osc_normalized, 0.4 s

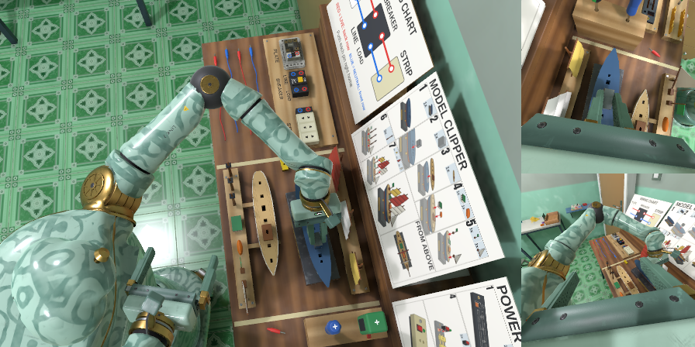R 289 97 431, 11 91 -40, 99 -7 12, 110. L 553 228 131, 14 -49 -86, -96 -27 0, 17. Base. Camera 469 -38 1225, -6 36 -93, 100 9 -3

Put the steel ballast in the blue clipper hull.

[0.000, 0.000, 0.000, 0.000, 0.000, 0.000, -1.00, 0.005, 0.004, -0.035, 0.000, 0.000, 0.000, 1.00, 0.000, 0.000, 0.000]
